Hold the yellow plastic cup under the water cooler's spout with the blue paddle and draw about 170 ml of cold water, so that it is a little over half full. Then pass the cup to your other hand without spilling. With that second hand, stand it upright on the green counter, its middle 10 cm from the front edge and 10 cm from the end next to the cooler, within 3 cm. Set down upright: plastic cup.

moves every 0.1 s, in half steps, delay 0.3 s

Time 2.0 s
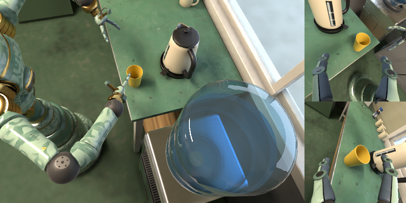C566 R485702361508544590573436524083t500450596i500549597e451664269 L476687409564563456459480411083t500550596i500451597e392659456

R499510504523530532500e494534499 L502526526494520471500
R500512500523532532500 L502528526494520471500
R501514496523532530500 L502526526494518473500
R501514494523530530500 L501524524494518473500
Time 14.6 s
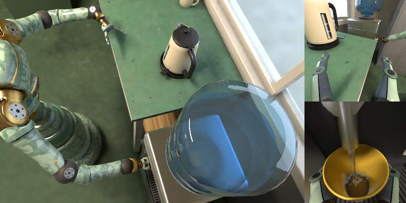C566 R532760289595524519520500402060t500464596i500534597e438716273 L477712424565517426425500434083t500550596i500451597e387713447

hold
hold
hold
hold
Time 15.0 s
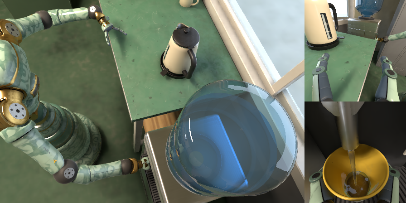C566 R532760289595524519520500402060t500464596i500534597e438716273 L477712424565517426425500434083t500550596i500451597e387713447

hold
hold
hold
hold
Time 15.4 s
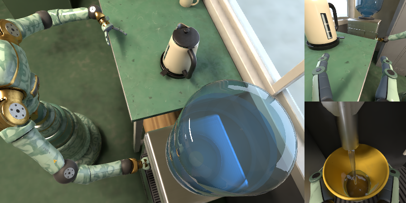C566 R532760289595524519520500402060t500464596i500534597e438716273 L477712424565517426425500434083t500550596i500451597e387713447

hold
hold
hold
hold
